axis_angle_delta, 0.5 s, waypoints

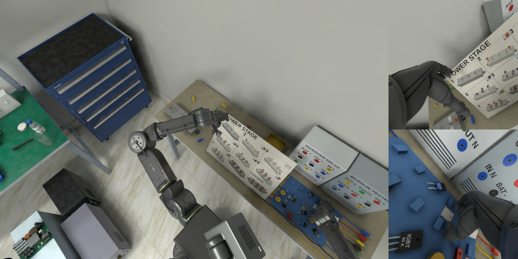R 553 -261 9, 0 -12 -99, 100 1 0, 19, tips 14 17 90, 14 61 92, 5 36 63, -8 34 56, -18 32 50. L 448 331 312, 0 0 -100, -100 0 0, 81, tips 13 10 103, 18 -89 104, 3 -90 105, -11 -90 102, -24 -88 86. Base. Camera 48 34 1211, 30 37 -88, 69 -72 -7

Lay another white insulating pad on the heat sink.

right position: 0.0 0.1 -0.5; rotation: -0.76 -0.23 -0.60 0.4; gripper: 1.0; thumb: 0.1 0.5 0.0; index: 0.1 -0.8 0.0; middle: -0.1 0.0 0.0; ring: 0.0 0.0 0.0; little: 0.1 0.0 -0.1
left position: 0.0 0.0 0.0
base: 0.0 0.0 0.0
